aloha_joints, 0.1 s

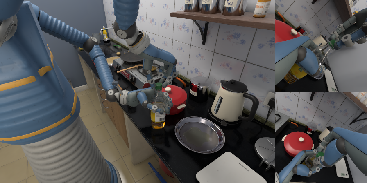R joints 137 23 17 136 41 47 -39, 550 -269 286, 0 2 -100, 97 -25 -1, 25, tips 26 46 198, 41 96 199, 11 99 199, -19 69 90. L joints 55 5 63 84 -52 54 28, 548 -318 161, 13 -99 -11, -99 -13 0, 29, tips 26 -47 197, 37 -112 198, 7 -92 198, -22 -105 193. Torso joints 476. Camera 163 -796 672, 38 74 -55, 87 -49 -7
[0.964, 0.086, 1.103, 1.467, -0.904, 0.950, 0.484, 0.19, 0.026, -0.047, 0.197, 0.037, -0.112, 0.198, 0.007, -0.092, 0.198, -0.022, -0.105, 0.193, 2.383, 0.397, 0.303, 2.377, 0.708, 0.818, -0.678, 0.16, 0.026, 0.046, 0.198, 0.041, 0.096, 0.199, 0.011, 0.099, 0.199, -0.019, 0.069, 0.090, 0.476]

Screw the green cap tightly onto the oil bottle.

[0.961, 0.084, 1.102, 1.464, -0.902, 0.954, 0.482, 0.09, 0.025, -0.061, 0.193, 0.037, -0.107, 0.198, 0.007, -0.087, 0.197, -0.022, -0.102, 0.192, 2.318, 0.249, 0.445, 2.283, 1.213, 1.029, -0.449, 0.07, 0.030, 0.074, 0.190, 0.039, 0.082, 0.194, 0.011, 0.087, 0.194, -0.018, 0.069, 0.090, 0.477]
